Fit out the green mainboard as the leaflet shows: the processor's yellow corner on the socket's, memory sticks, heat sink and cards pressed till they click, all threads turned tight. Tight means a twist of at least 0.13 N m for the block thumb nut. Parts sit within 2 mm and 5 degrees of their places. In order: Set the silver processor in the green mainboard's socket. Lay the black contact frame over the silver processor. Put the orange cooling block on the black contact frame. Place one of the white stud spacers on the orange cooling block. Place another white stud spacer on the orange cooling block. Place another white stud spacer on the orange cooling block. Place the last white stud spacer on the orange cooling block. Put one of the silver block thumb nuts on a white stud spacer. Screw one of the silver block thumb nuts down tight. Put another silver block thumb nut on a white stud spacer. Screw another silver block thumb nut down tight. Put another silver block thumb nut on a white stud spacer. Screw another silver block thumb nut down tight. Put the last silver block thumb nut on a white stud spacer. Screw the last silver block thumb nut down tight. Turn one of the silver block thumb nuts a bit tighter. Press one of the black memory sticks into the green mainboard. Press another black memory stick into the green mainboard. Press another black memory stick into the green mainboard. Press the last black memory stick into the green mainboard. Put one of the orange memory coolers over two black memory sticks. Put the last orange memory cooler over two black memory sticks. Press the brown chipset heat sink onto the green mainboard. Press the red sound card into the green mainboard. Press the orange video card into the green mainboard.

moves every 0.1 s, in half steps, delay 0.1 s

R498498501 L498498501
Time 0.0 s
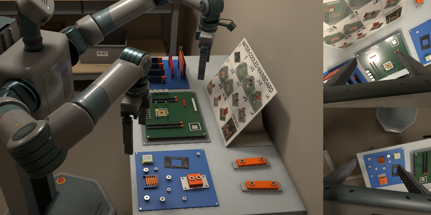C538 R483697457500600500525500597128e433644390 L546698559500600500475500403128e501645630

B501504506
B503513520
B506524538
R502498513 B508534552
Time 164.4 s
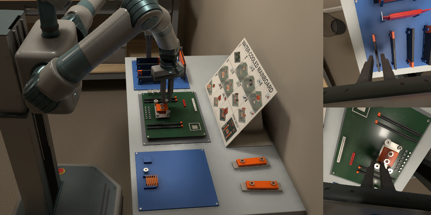C538 R510742565500600500406500466017e485616509 L489742661500600500509500400023e429678720

R499498498500454500510
R499498498500408500504
R498498496500374500500
R501498493500366500500
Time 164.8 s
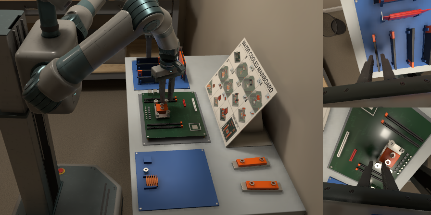C538 R510742566500600500416500446025e487618506 L489742661500600500509500400023e429678721

R498498496500364500500
R497498499500364500500
R497498499500364500500
R497500499501364502500
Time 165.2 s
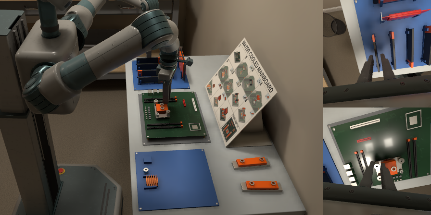C538 R510742565500600500483500402021e494627497 L490741661500600500509500400023e429678721

R497500499501364502500
R498500496503364501500e526552471
R496498497502362499500
R496498497502362499500
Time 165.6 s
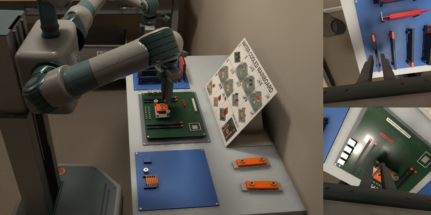C538 R510742565499600500561500421021e499636490 L490741661500600500509500400023e429678721

R497498499500364500500
R499500498500364500500e518544486
R499498498500364500500
R497498499500364500500
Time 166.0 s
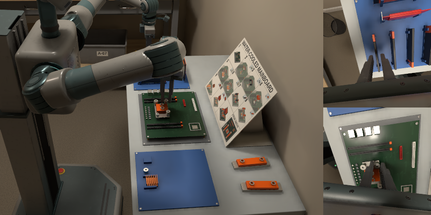C538 R510742565500600500600500492021e503644486 L490741661500600500509500400023e429679721

R497498499500364500500
R499498498500364500500e512536492
R498500496500364500500
R498500496500364500500
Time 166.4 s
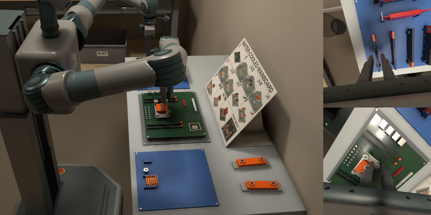C538 R510742565500600500573500568021e505651484 L490741661500600500509500400023e429679721

R497500499500364500500e510532497
R497498499500362500500
R499498498500362500500
R499498498500364500500e507528496
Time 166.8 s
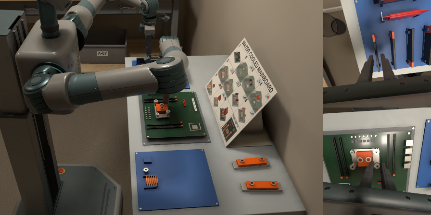C538 R510742565500600500500500600021e506656482 L490741661500600500509500400023e429679721

R498498496500364500500
R499498498500364500500
R497498499500364500500e506526499
R497500499500370500500
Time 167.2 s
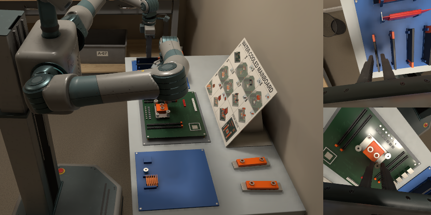C538 R510742565500600500426500567021e508661481 L490741661500600500509500400023e429679721

R497498499500410500500
R496500497500454500500
hold
hold
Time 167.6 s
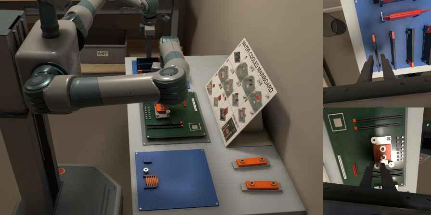C538 R510742565500600500401500514021e508664481 L490741661500600500509500400023e429679721

R499498498
R499498498502508499488
R499498498502546499500
R499498498499590498500e497482508
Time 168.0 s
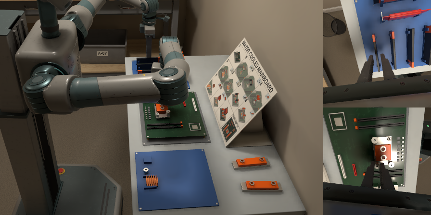C538 R510742565500600500401500516016e508664481 L490741661500600500509500400023e429679721

R499498498500622500500
R499498498500634500500
R499498498500636500500e495474507
R499498498500636500500
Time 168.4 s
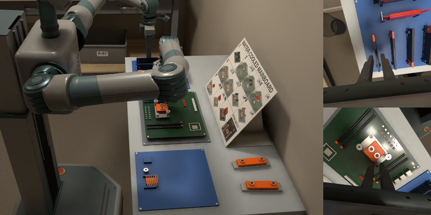C538 R510742565500600500435500576016e508661481 L489741661500600500509500400023e429679721

R499498498500636500500
R499498498500636500500e494472510
R498498496499636498500
R498498496499636498500
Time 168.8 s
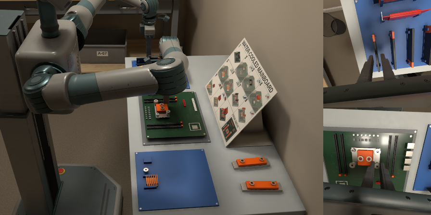C538 R510742565500600500512500599016e507657482 L490741661500600500509500400023e429678721

R498498496500638500500e490468512
R498498496500638500500
R498498496500638500500
R498498496500636500500e489468514
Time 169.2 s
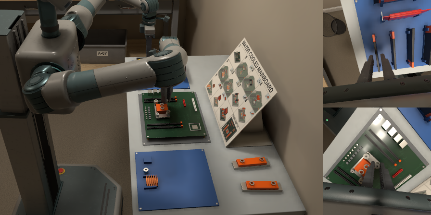C538 R510742565500600500582500558016e505651484 L489742661500600500509500400023e429679721

R498498496500636500500
R498498496498636501500e486460521
R498498496498636501500
R498498496500636500500
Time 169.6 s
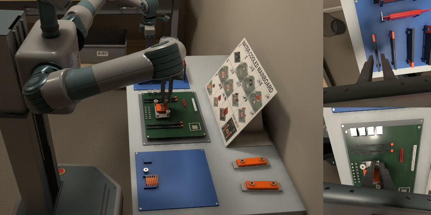C538 R510742565500600500598500479016e503644486 L490741661500600500509500400023e429679721

R498498496500638500500
R498498496500638500500e480456528
R498498496500636500500
R498498496500636500500
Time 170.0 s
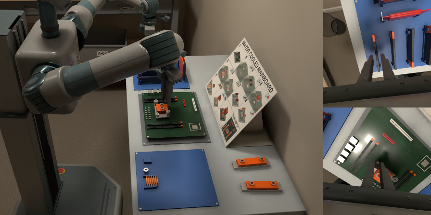C538 R510743565500600501550501413016e500637489 L490741661500600500509500400023e429678721

R498498496498636501500
R498498496498636501500e469450545
R498498496498636501500
R498498496497636499500
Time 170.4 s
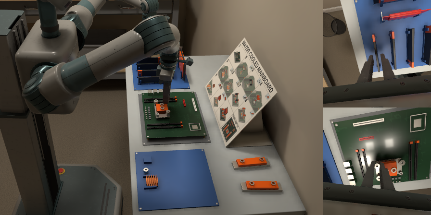C538 R510743565499600501470501405016e495629495 L490742661500600500509500400023e429678721

R498498496497638499500
R498498496497630499500
R499496498497590499500
R499496498497546499500
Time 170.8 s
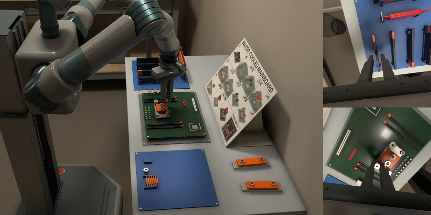C538 R510743565500600501411500455016e488619504 L490741661500600500509500400023e429679721

hold
hold
hold
R499496498502456499510
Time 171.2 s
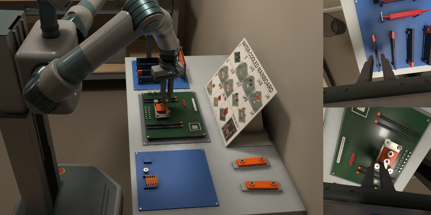C538 R510743565500600500406500466016e486617507 L490741661500600500509500400023e429679720

R499498498502412499505
R498498496500380500500
R497500495500372500500
R498498496500372500500
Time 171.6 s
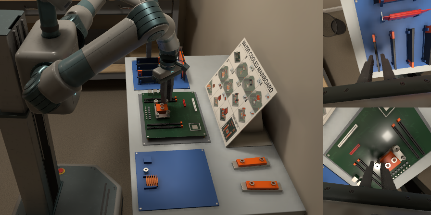C538 R510742565500600500434500425021e490621502 L490741661500600500509500400023e429679721

R497498499500372500500
R497498499500372500500
R497500499500372500500
R498500496500372500500e526548471
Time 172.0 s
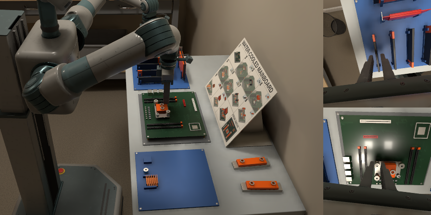C538 R510742565500600500506500400021e496630494 L490742661500600500509500400023e429679721

R498500496500370500500
R497498499500370500500
R497498499500372500500e521544480
R497498499500372500500
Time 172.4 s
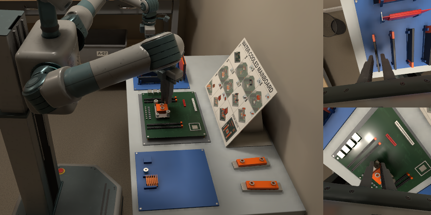C538 R510742565500600500575500434021e500638489 L490741661500600500509500400023e429679721

R499498498501372502500e517540485
R499500498501372502500
R499500498500372500500
R497498499500370500500e512536489
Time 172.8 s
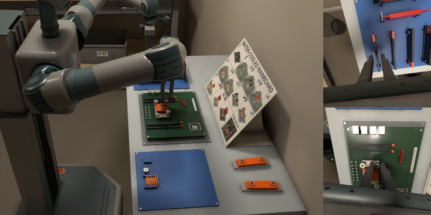C538 R511742565499600500600501506021e503645486 L490742661500600500509500400023e429678721

R496498497500370500500
R496498497500370500500
R496498497500372500500e510532493
R499500498500372500500
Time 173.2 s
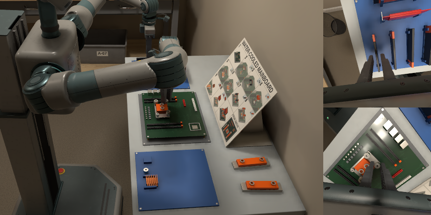C538 R510742565500600500566500575021e505652484 L490741661500600500509500400023e429679721

R499498498500372500500
R499500498500372500500e509532495
R499498498500378500500
R498498496500414500500
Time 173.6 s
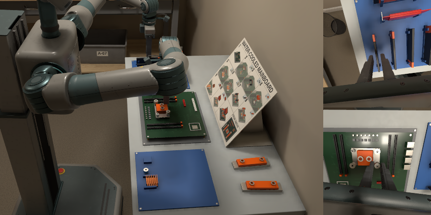C538 R510742565500600500495500600021e507657482 L490741661500600500509500400023e429679721

R497498499500456500500
hold
hold
hold
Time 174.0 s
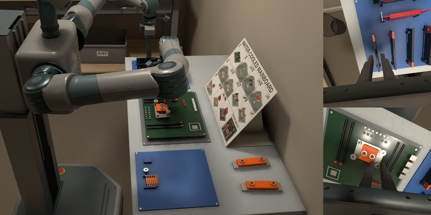C538 R510742565500600500467500594021e507659482 L490741661500600500509500400023e429678721

hold
hold
R498498496500544500488e497488504
R498498496500586500500
R499498498500618500500
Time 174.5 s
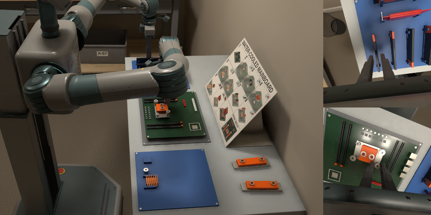C538 R510742565500600500480500598016e507659482 L490742661500600500509500400023e429679721

R498498496500628500500e494474510
R498498496500630500500
R498498496500630500500
R498498496500628500500e491470513
